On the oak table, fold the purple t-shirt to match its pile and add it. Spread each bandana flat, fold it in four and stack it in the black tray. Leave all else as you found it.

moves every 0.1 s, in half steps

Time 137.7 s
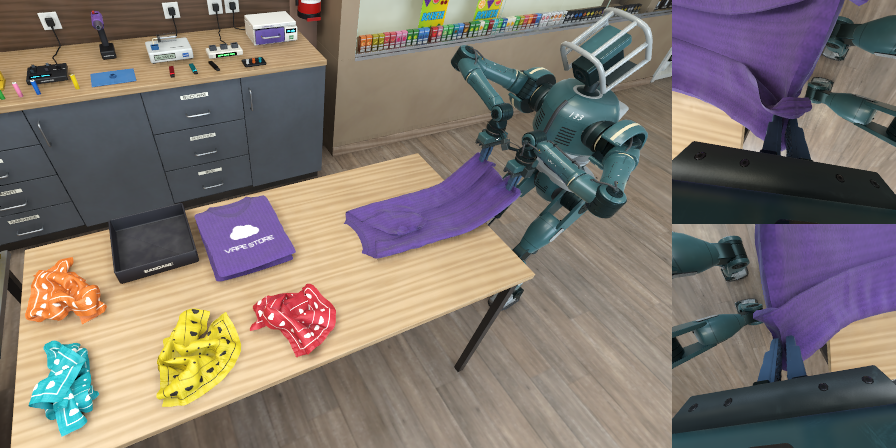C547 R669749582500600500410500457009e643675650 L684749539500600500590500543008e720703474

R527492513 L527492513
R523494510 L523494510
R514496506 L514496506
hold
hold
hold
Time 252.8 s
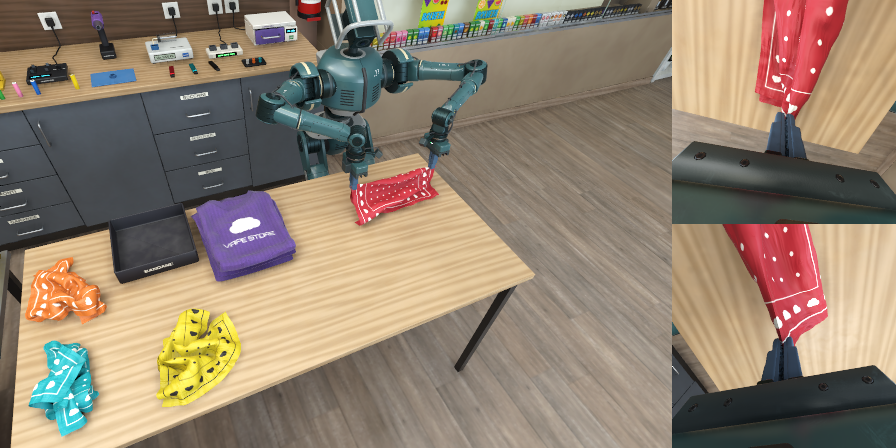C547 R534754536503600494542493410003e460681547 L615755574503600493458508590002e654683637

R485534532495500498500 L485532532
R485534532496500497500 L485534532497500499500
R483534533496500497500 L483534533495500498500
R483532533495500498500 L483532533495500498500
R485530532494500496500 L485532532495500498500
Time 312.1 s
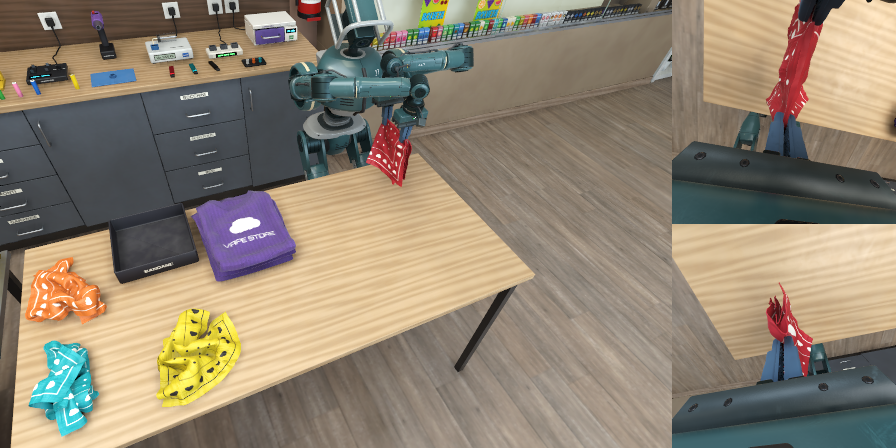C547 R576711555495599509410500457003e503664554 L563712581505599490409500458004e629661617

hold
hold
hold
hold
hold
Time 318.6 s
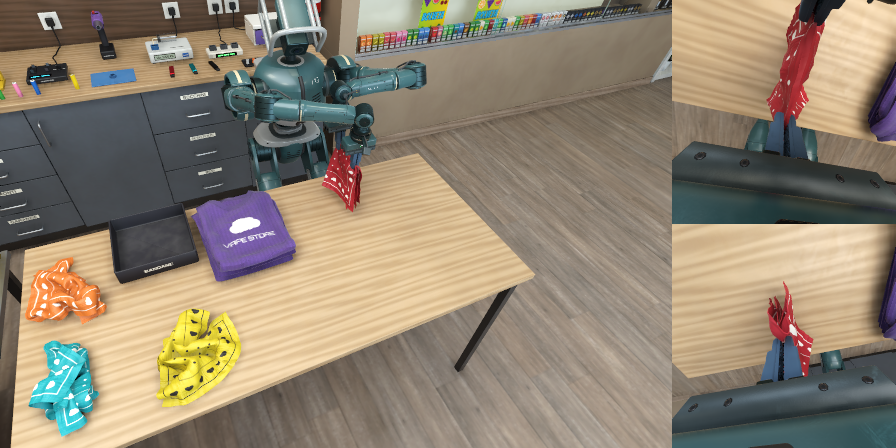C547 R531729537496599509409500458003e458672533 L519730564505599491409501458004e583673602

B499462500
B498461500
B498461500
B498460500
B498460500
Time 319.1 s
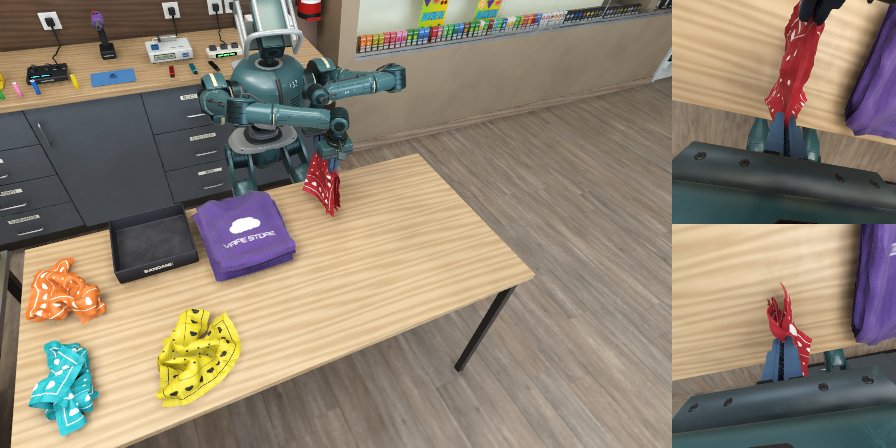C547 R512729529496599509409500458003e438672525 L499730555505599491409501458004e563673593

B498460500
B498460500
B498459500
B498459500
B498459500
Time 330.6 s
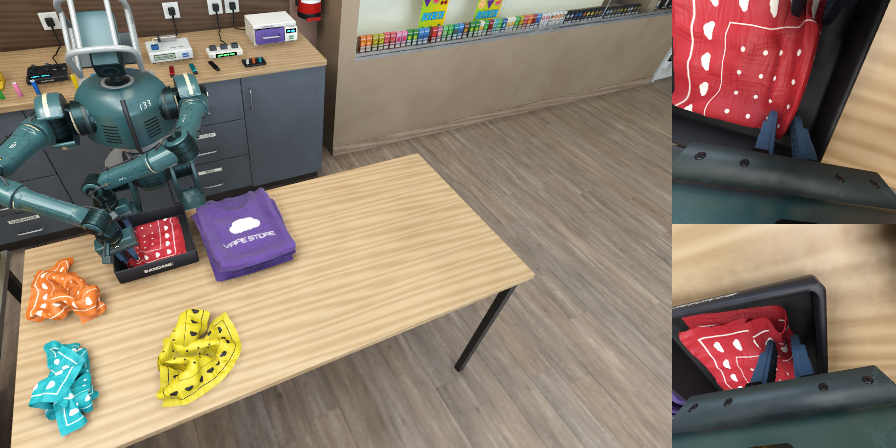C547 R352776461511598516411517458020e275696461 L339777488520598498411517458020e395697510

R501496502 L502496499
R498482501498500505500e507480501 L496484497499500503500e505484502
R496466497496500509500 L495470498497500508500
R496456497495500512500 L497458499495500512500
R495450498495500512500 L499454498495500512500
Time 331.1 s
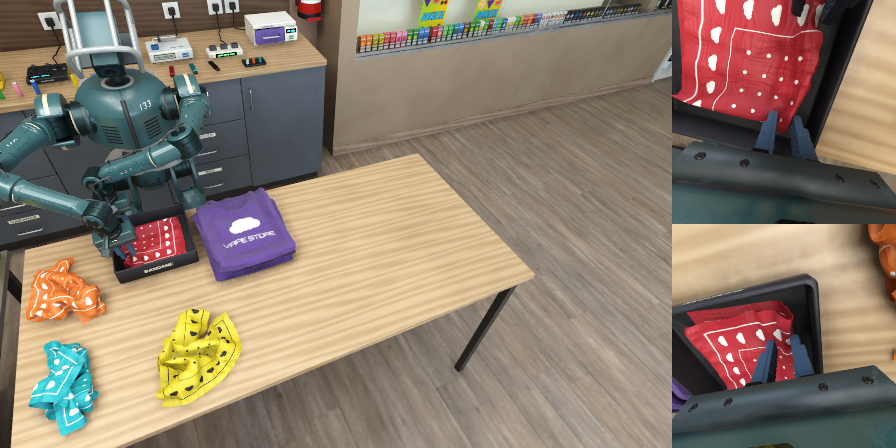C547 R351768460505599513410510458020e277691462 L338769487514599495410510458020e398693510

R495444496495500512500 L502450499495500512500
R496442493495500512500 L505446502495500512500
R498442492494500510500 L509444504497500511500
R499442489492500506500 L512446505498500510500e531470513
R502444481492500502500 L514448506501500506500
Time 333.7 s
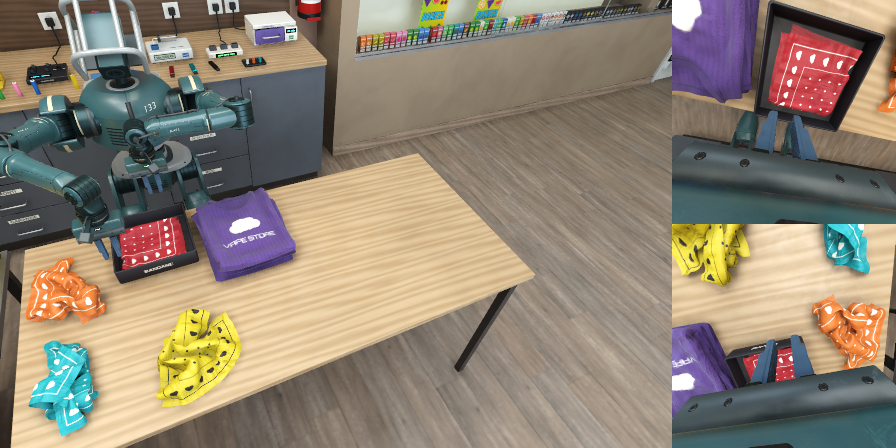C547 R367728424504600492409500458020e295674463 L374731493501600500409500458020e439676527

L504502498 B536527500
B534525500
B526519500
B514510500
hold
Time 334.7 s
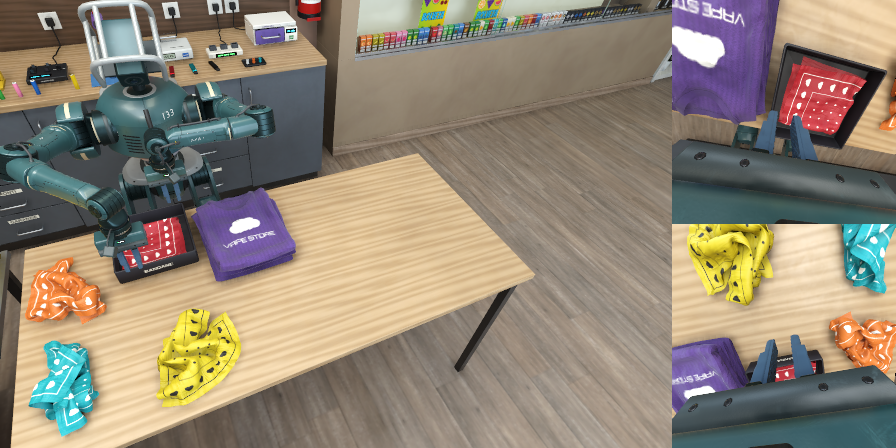C547 R382728416504600492409500457020e312674454 L388731485500600500409500458020e455676518

R504504498497500499500 L510504488497502499500
R507510496496500497500 L524508476
R510514497496500497500 L531512468495502498500
R510514497495500498503 L532512466495502498503
R512514496494500496500 L535512464495504498500
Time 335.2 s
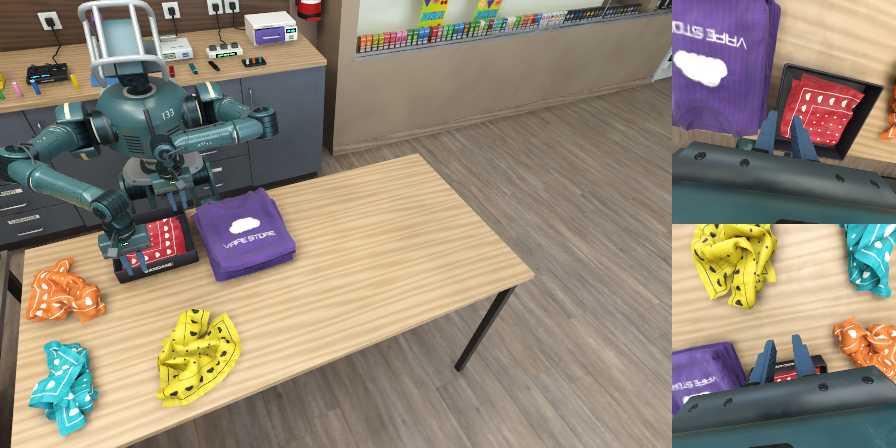C547 R384731415505599488410500457023e312675453 L395733478501600496409500460023e458678519

R511516495494500496500 L536512461494504496500
R511518495494500496500 L539514458492504497500
R513518495492500497500 L542516456492504497500
R515518494492500497500 L544516455492504497500
R515518494492500497500 L543516453492504497500e507506505
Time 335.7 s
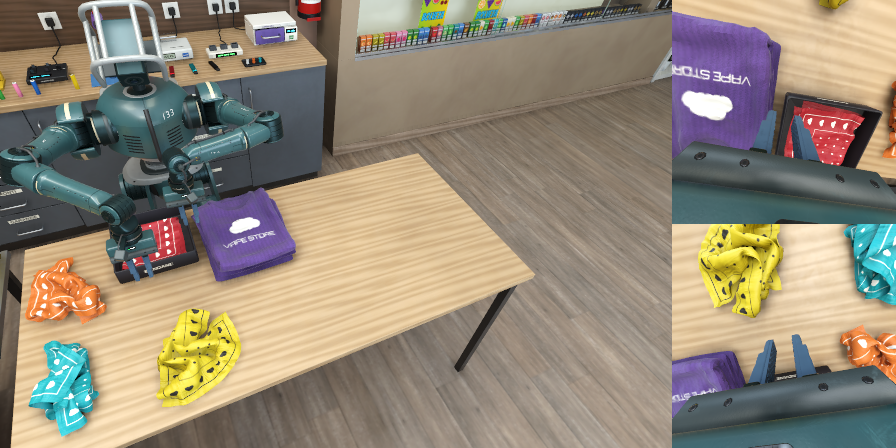C547 R388736414508598482409500458023e313676453 L407737467503599490407499463023e461682521

R512518494491500496500 L545516452492504497503
R512520494493500495503 L546516449491504496500
R514520493494500496500 L546516449492504497500
R515520494492500497500 L547518451492504497500
R515520494491500496500 L548516453491504496500
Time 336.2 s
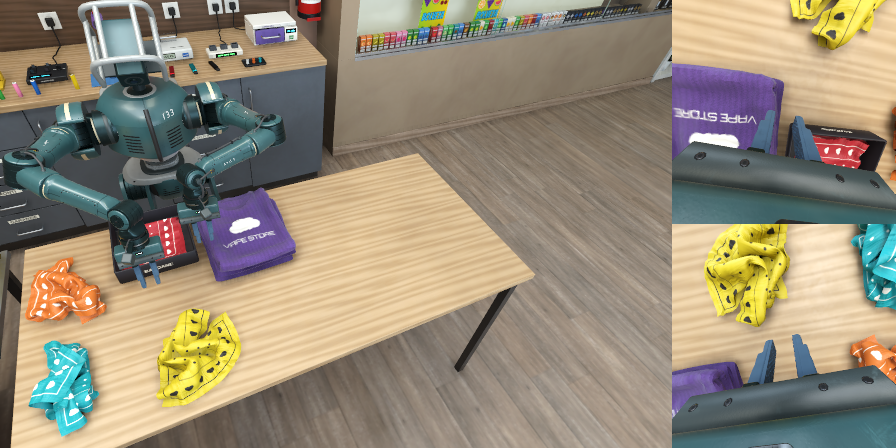C547 R392741412512596474409500458026e315678452 L420742453506598482406499467026e463685522

R513518495491500496503 L545516452492506497500
R513518495492500497500 L543516453492504497503
R512518494494500496500 L542514454492504497500e498508496
R512516494494500496500 L539514458492504497500e498508496
R511516495494500496500 L538514460492504497500e497510495
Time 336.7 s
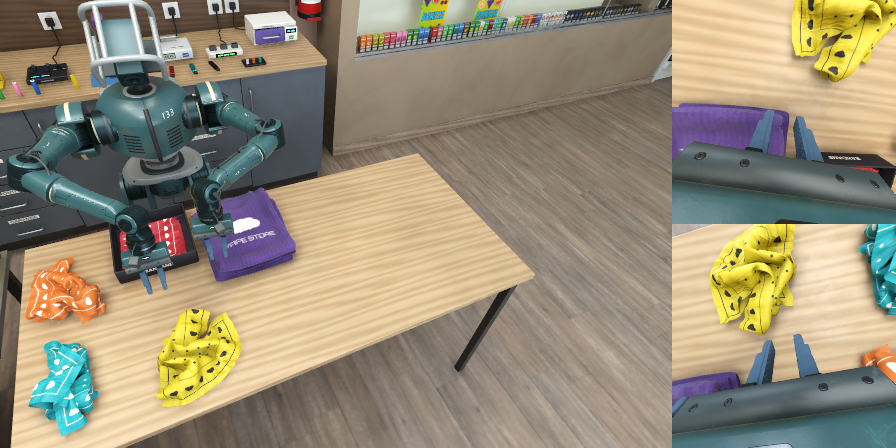C547 R395746411515594468409500458028e316680452 L431746441507597475404499471029e463689521

R512516496494500496500 L535514464494504496500
R511514495494500496503 L532512466495502498500
R509512495495500498500 L528510467495502498500
R508510498495500498500 L527508473495502498500
R504506498 L514504484
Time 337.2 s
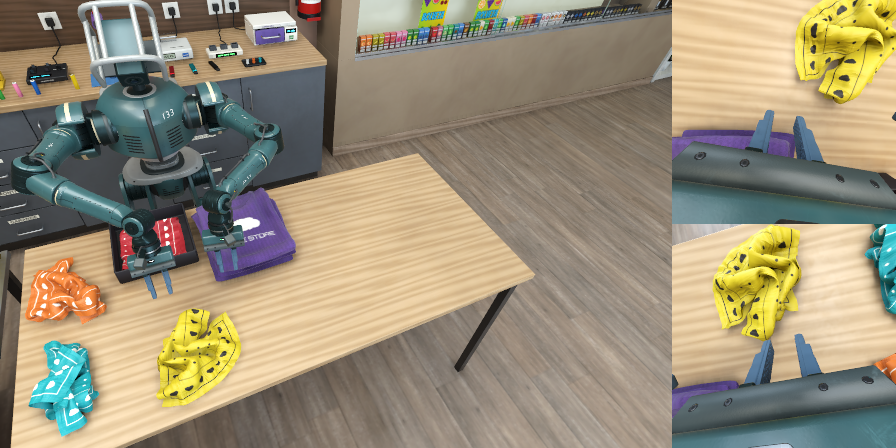C547 R398749410517591463409500458031e318682452 L440749432508595470404500474029e461692519

L504502495
R500500500
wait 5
L498500501
hold
hold
hold
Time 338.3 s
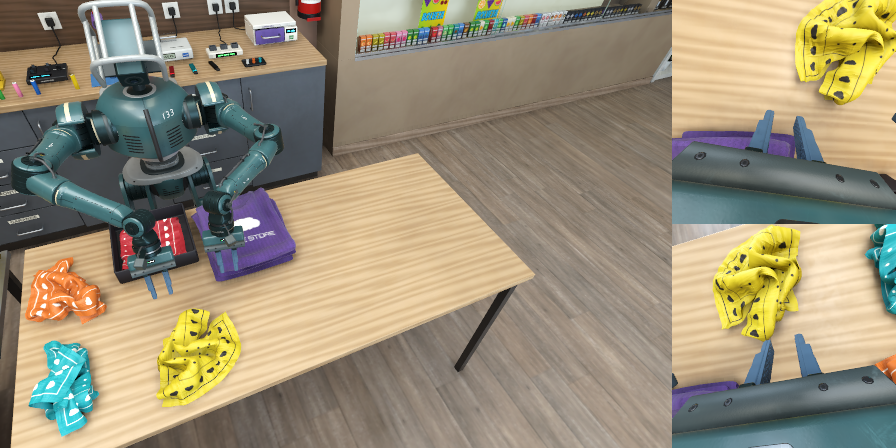C547 R398749410517591463409500458031e318682452 L440749432508595470404500474029e461692519

L497506477497498499500
L496514453495496498503
L494524440492496497500
L495528437492494497500
L496534439492492497500
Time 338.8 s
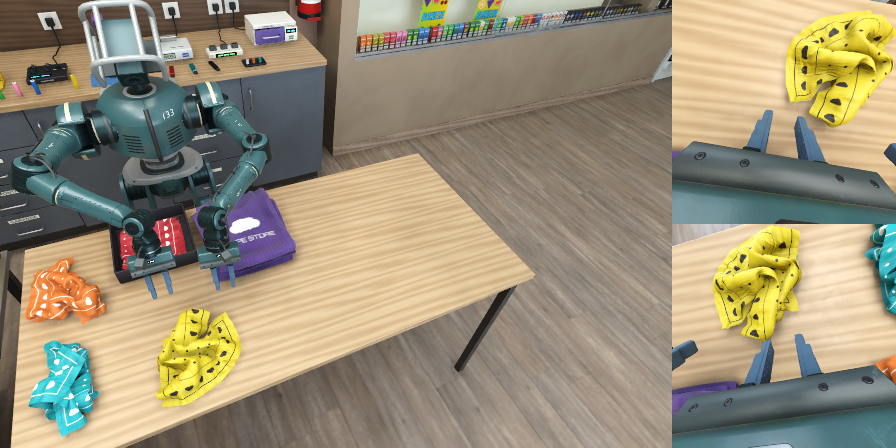C547 R398749410517591463409500458031e318682452 L439755419511593466405500470032e452697511

L496540439489492497500
L495546446489492497500
L496548457489492497500
L499550467488492495500
L499552476489494497500
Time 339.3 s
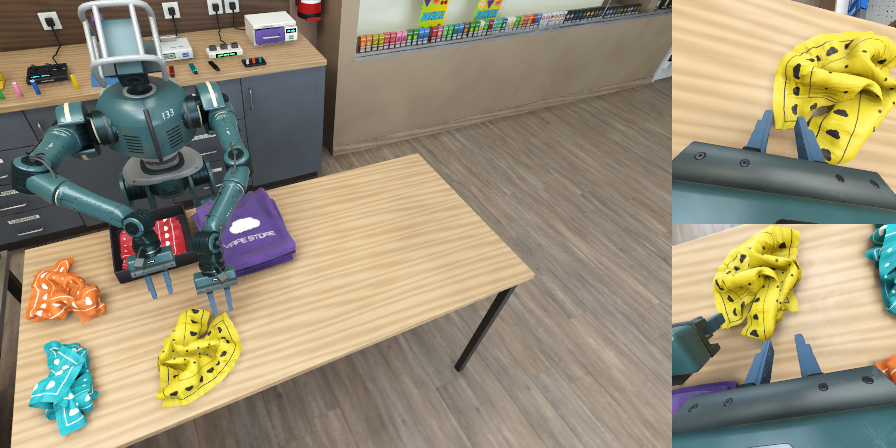C547 R398749410517591463409500458031e318682452 L438768407517589458407500463032e438706504

L498550487492494497500e479522495
L500548496495496498500
L499546498
L502544499
L500524500
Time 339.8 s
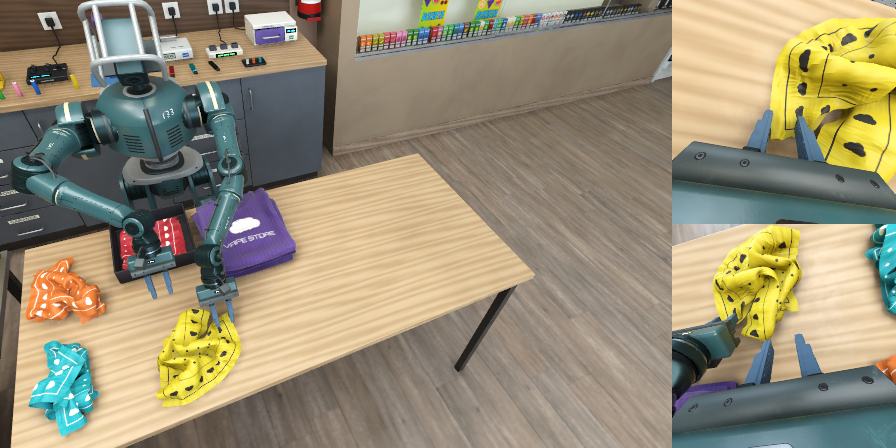C547 R398750410517591463409500458031e318682452 L438780406519587455408500461032e433713503

hold
L501504502
hold
L501504502500500500496
hold
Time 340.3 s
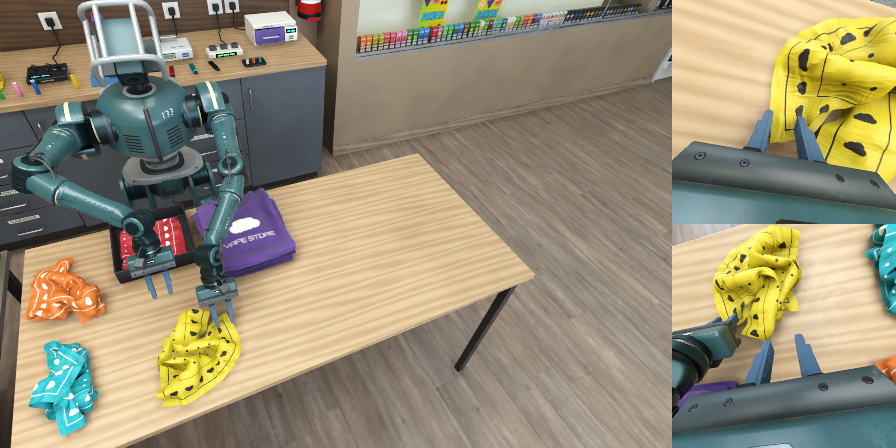C547 R398749410517591463409500458031e318682452 L438780406519587455408500461028e433713503

hold
hold
L500504500501500502496
hold
L498504501
hold
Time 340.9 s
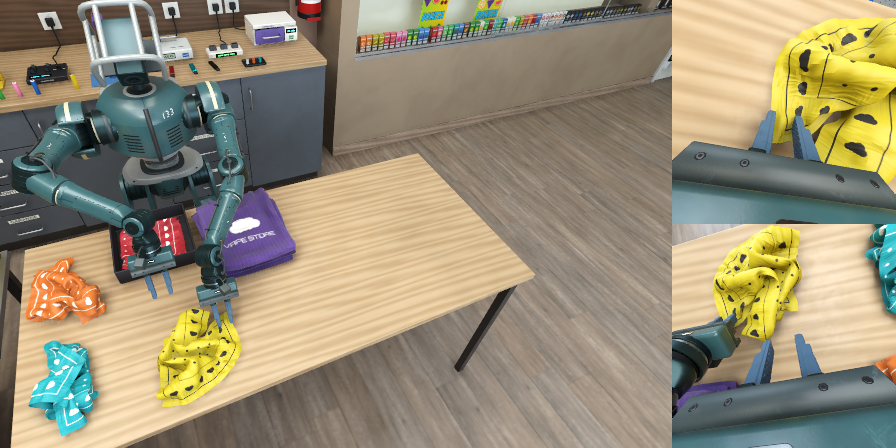C547 R398749410517591463409500458031e318682452 L438780406519587455408500461024e433713503

hold
L498504501502500499496
hold
hold
hold
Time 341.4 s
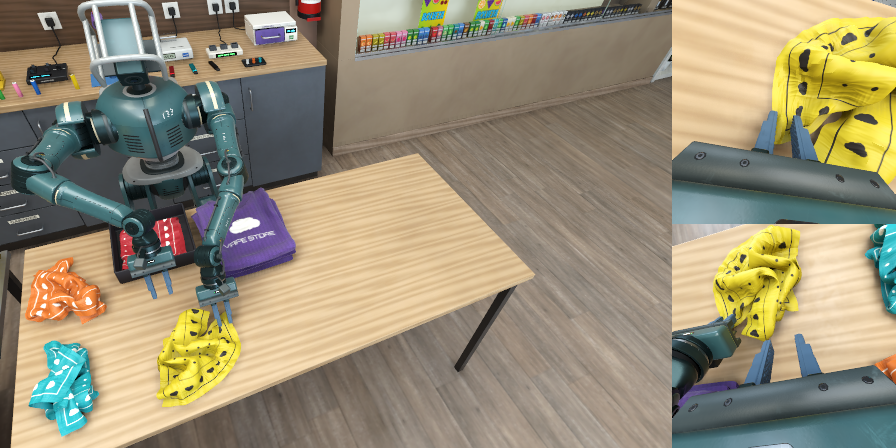C547 R398749410517591463409500458031e318682452 L438780406519587455408500461020e433713503

L498504501501500502495
hold
hold
hold
L499504503500500500496
hold
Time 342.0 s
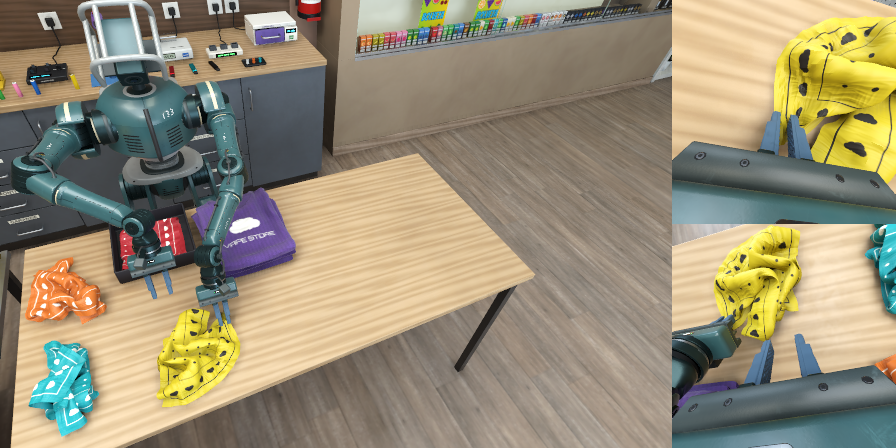C547 R398749410517591463409500458031e318682452 L438780406519587455408500461011e433713503

hold
hold
L501504502501500502497
hold
hold
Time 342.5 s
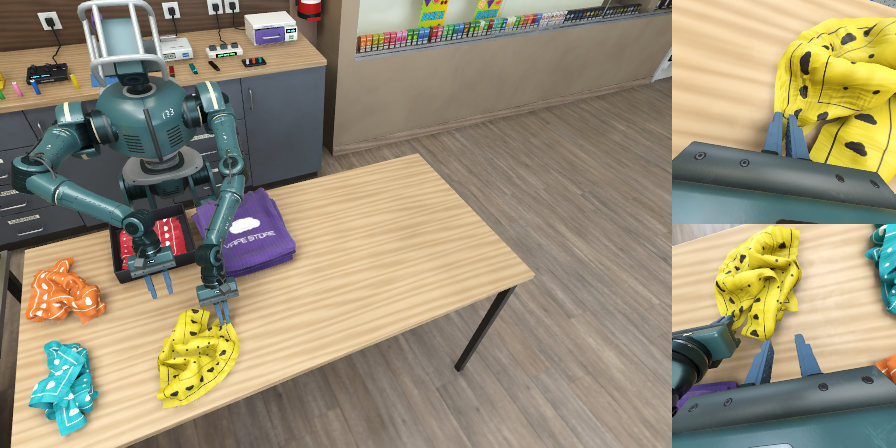C547 R398749410517591463409500458031e318682452 L438780406519587455408499461007e434713503

L498504501502500499500
L498504501502500499497
hold
L499504503500500500505
hold
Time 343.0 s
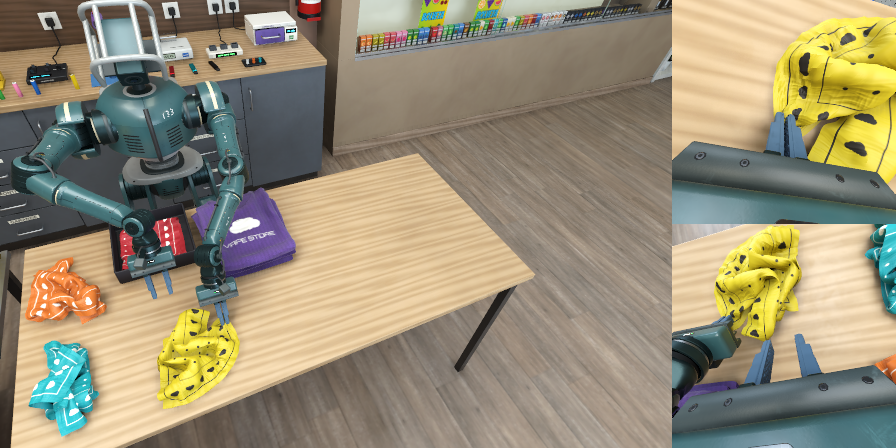C547 R398749410517591463409500458031e318682452 L438780406519587455408500461005e434713503

L501504502502500499495
hold
L501504502501500502500
hold
hold
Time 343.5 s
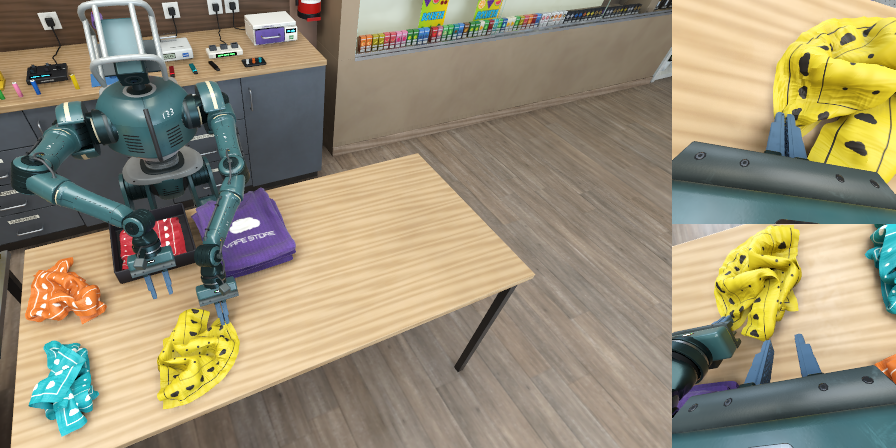C547 R398749410517591463409500458031e318682452 L438780406519587455408500461002e434713503

hold
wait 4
R503500501 L503490505
R505502502 L506474508
R505502502 L513462507503500501500
R505502502 L512460510
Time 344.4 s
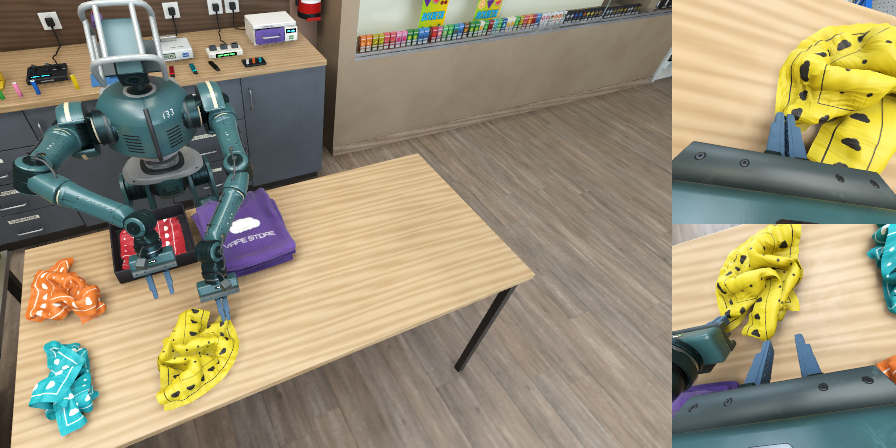C547 R399750410517591463409500458031e319682452 L439775407519588456408500461002e438710504

R505502502 L515460512
R506502504 L519460515
R507500505 L521462519503500501500e532468515
R509502504 L524462521504502500500
R508502503 L530462523504502500500
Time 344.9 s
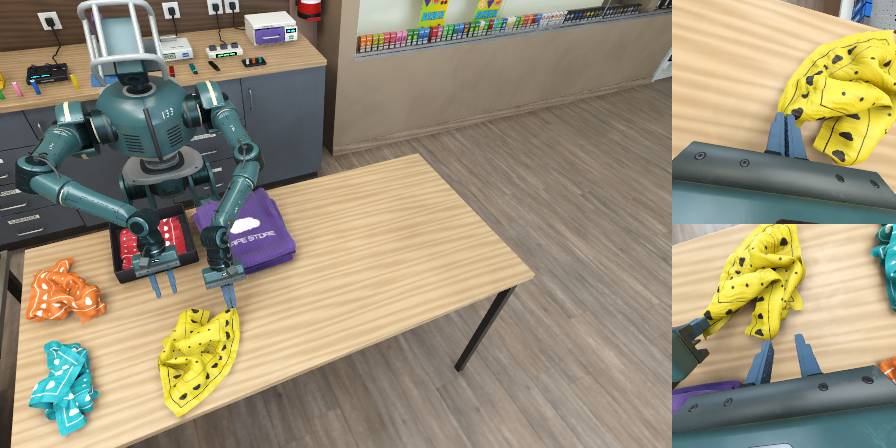C547 R400750411517591463409500458031e320682452 L444764412518589457408500461002e447702508

R508502503 L533464526504502500500
R509502504 L538462530
R509502504 L542462533503502501500
R509502504 L544464533503502501500
R509502504 L545470535504502500500
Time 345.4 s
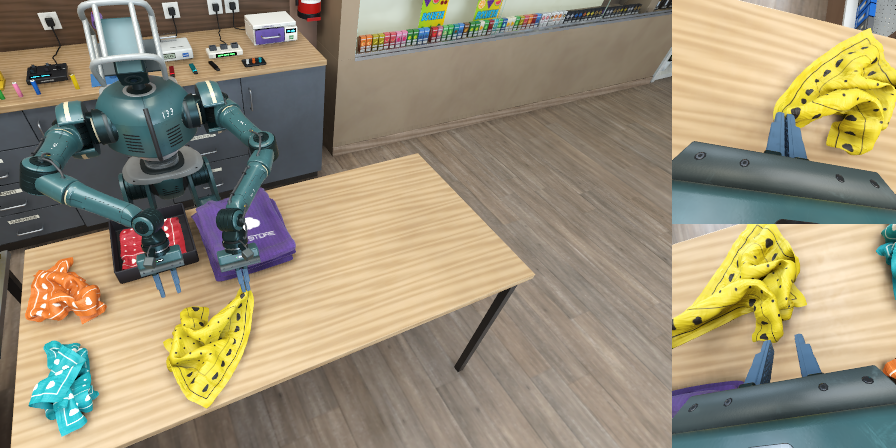C547 R403751412517591463409500458031e323683453 L455754420517590460407501463002e458697516

R508502503 L545472535504502500500
R508502503 L545476535504504500500e531478534
R507502505 L544480533e529482530
R507502505 L544484533504502500500
R509500504 L543488532504504500500
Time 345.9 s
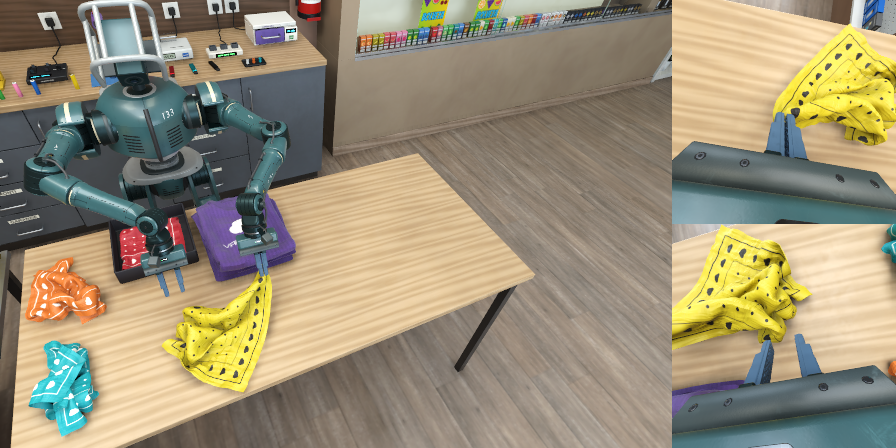C547 R405751413517591463409500458031e325683453 L467748430516591462406502465002e467693525

R508504503 L542492530504506498500
R508502503 L540492529504506498500
R506502504 L539492527504506498500
R505502502 L538494525504506498500
R505502502 L535496525
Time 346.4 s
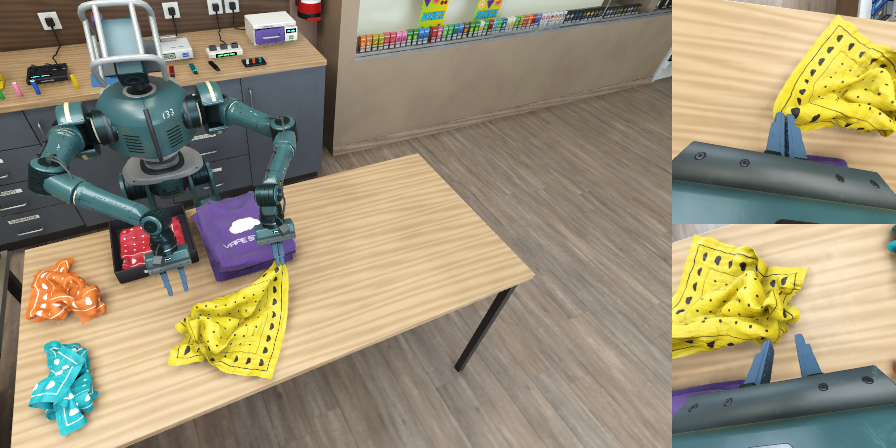C547 R407752414517591463409500458031e327684454 L478746438515592465404504471002e472693532

R506502504 L532498522502504499500
L528500519502504499500
L517500511
hold
R500500500
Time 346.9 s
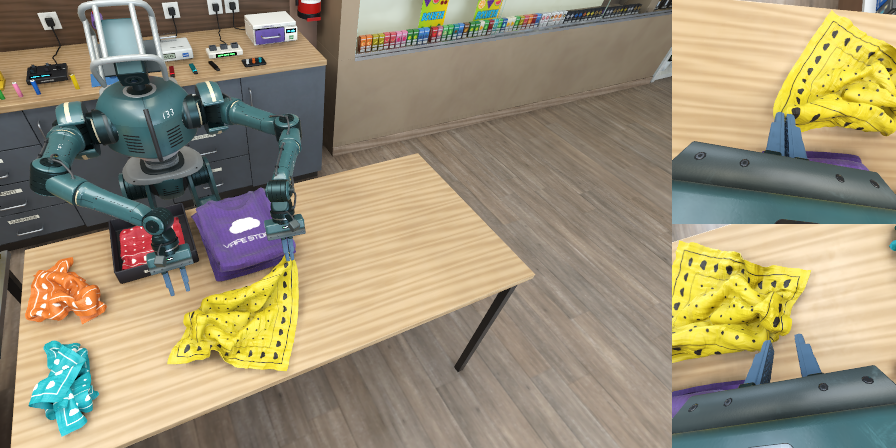C547 R408752414517591463409500458031e327684454 L483746442515593465404505473002e475693536

hold
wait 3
B500501500
B500504500
B500509500
B500514500
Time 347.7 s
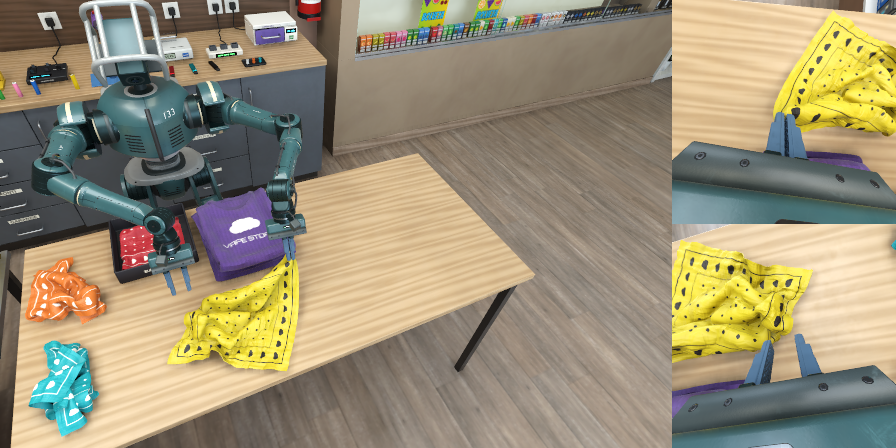C547 R409752415517591463409500458031e329684455 L485745442515593465404505473002e476693536

B500517500
B500521500
B499524501
B499527501
B500530500
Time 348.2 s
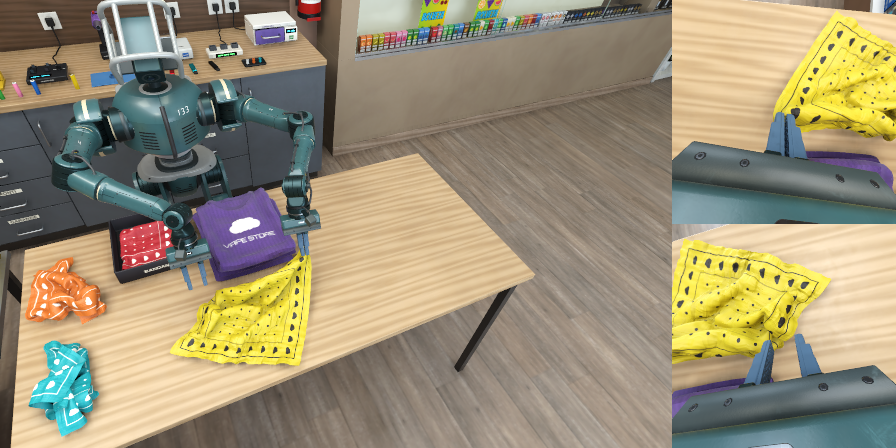C547 R421752421517591463409500458031e340684460 L496745448515593465404505473002e487693542

B500533500
B500535501
B500536501
B500537500
B500537500
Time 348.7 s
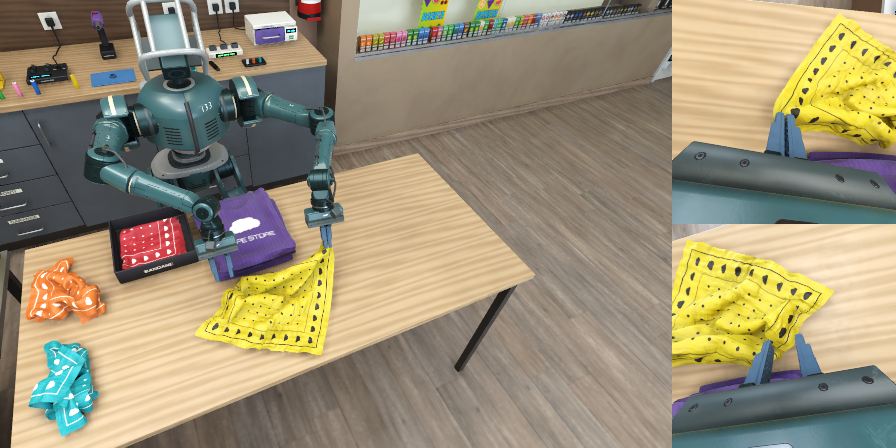C547 R438752429517591463410500457031e357684468 L514745456515593465404505473002e504693550

B500538500
B500537501
B500536501
B500535501
B500534500
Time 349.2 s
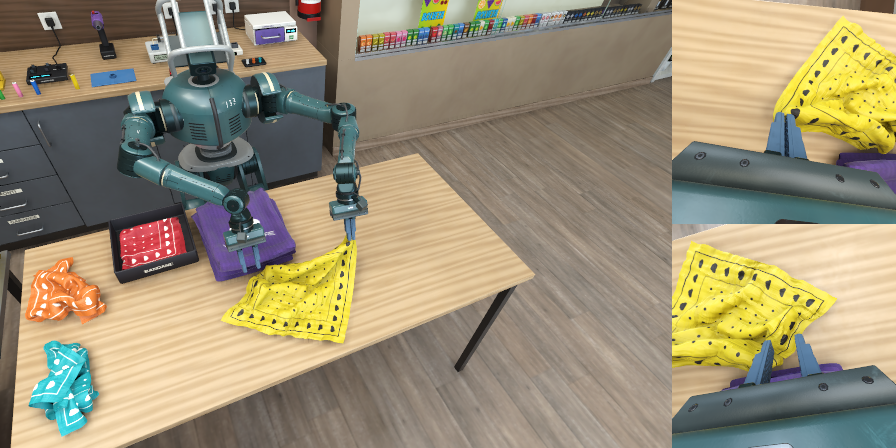C547 R457752438517591463410500457031e376684476 L532745465515593465404505472002e523693559

B500531500
B500528500
B500525500
B500522500
B500519501
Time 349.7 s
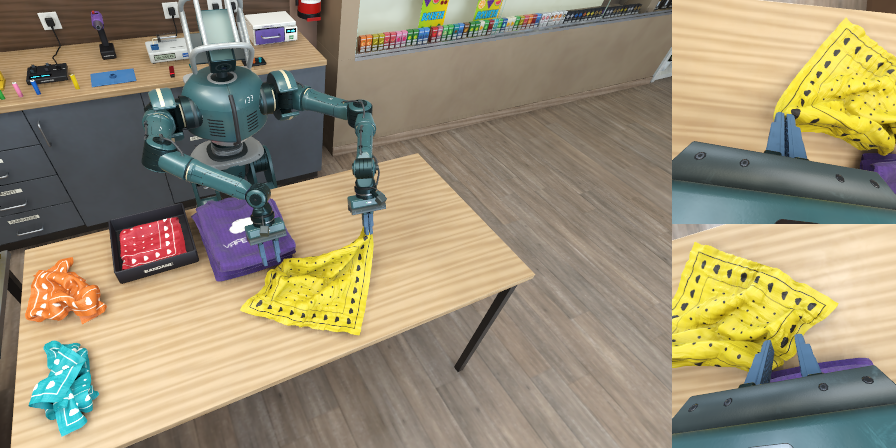C547 R470752444517591463410500457031e390684483 L546746472515593465404505472002e536693565

B500515501
B499510500
B499506500
hold
hold
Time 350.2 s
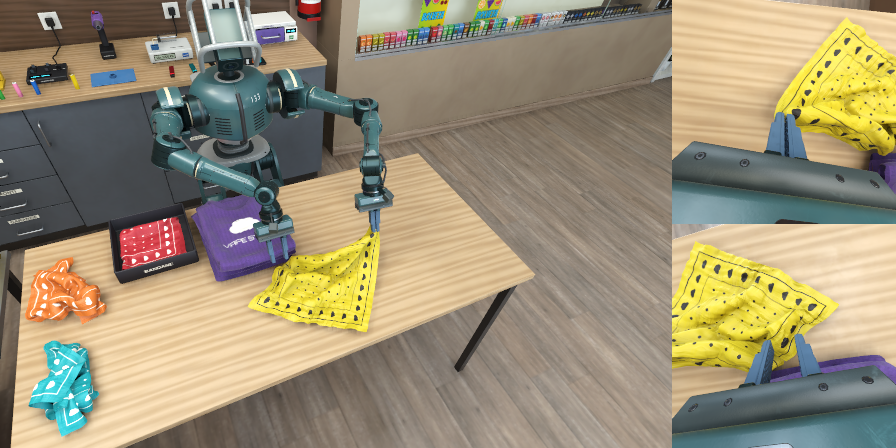C547 R475752447517591463410500457031e394684485 L550745474515593465404505472002e541693568

hold
hold
hold
hold
hold
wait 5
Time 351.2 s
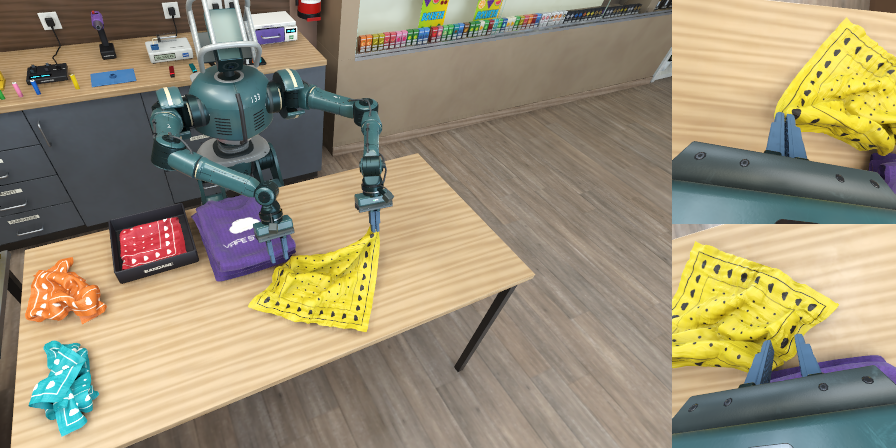C547 R475752446517591463410500457031e394684485 L550745474515593465404505472002e541693568

L516500510
L534500518503498501500
L542502525504498503500
L541502531504498503500
L540500534504496503500
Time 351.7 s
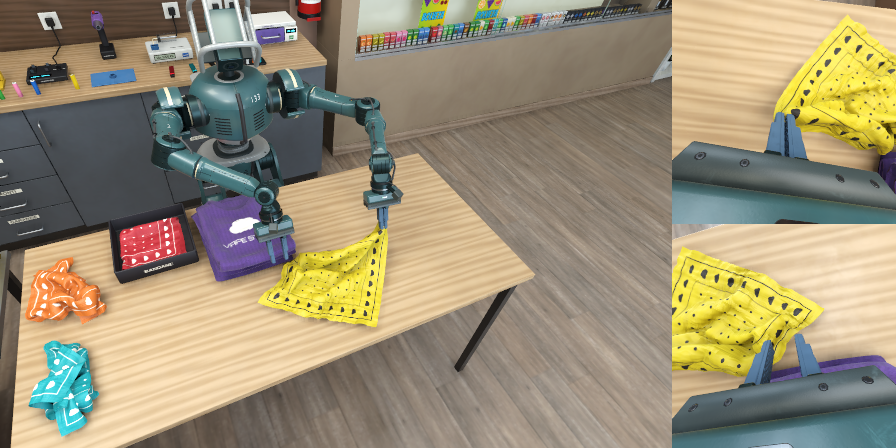C547 R475752446517591463410500457031e394684485 L558746480514593467404504471002e543694572

L540500538505496504500
L537502546505494504500
L533502555507492505500
L527500565507492505500e517492550
L519500571507492505500
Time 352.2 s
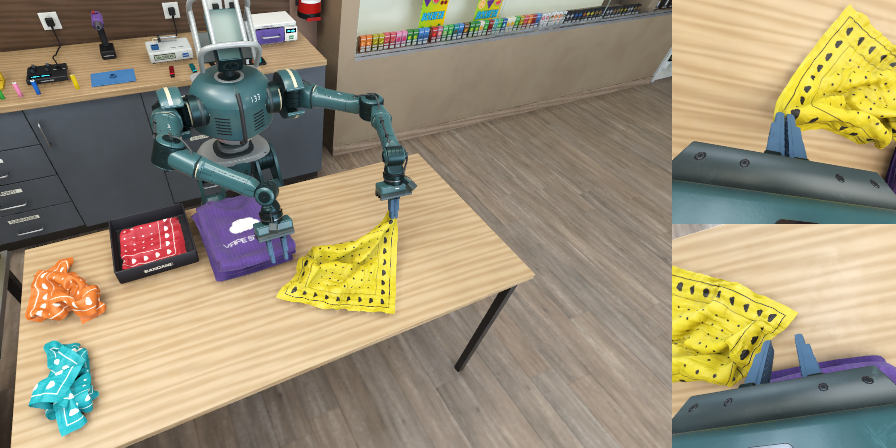C547 R475752446517591463410500457031e394684485 L568746493512596473406502465002e547694582

L509502574508492507500
L499502572508492507500
L492502567509492504500
L488500565508494503500
L486500564506494504500
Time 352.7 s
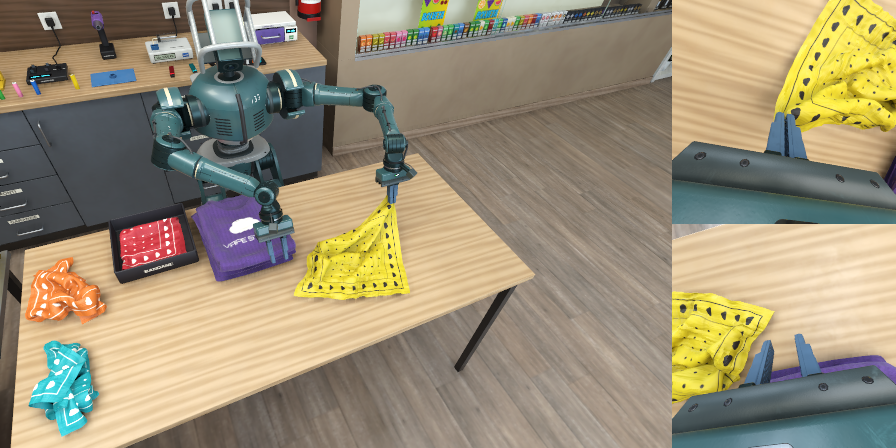C547 R475752446517591463410500457031e394684485 L567746513509598480409500459002e551694597

L484502565506494504500
L482502566506494504500
L481500564506494504500e500498556
L479500560506494504500e499500550
L478502558506494504500e497504547
